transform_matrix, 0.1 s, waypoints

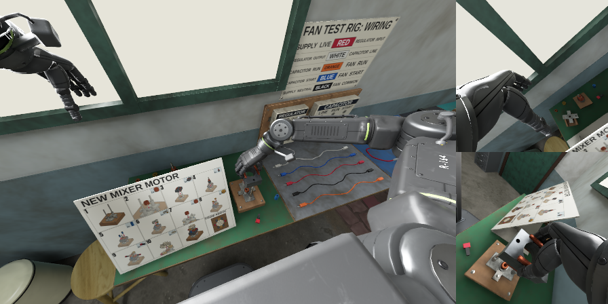R 405 -198 981, -2 0 -100, 1 100 0, 52, tips 12 5 105, 17 70 105, 3 70 105, -10 70 102, -23 70 91. L 500 177 1287, 0 0 -100, -100 0 0, 81, tips 13 10 103, 18 -89 104, 3 -90 105, -11 -90 102, -24 -88 86. Base. Camera 130 -25 1459, 63 -20 -75, -31 -95 0
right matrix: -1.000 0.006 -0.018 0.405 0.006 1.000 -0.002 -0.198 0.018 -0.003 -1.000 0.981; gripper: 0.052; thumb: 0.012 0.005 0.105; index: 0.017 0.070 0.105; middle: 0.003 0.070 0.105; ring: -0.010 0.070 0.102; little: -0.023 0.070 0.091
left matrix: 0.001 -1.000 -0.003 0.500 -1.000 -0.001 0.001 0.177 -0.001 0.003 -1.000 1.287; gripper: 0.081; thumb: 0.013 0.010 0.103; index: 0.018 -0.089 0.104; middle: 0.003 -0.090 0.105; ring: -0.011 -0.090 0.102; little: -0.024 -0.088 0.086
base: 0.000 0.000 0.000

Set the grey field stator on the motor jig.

right matrix: -1.000 0.006 -0.016 0.403 0.006 1.000 -0.003 -0.199 0.016 -0.003 -1.000 0.979; gripper: 0.038; thumb: 0.012 0.036 0.099; index: 0.017 0.054 0.103; middle: 0.004 0.062 0.104; ring: -0.010 0.066 0.102; little: -0.023 0.067 0.092
left matrix: 0.001 -1.000 -0.001 0.500 -1.000 -0.001 0.001 0.177 -0.001 0.001 -1.000 1.287
base: 0.001 0.000 0.000
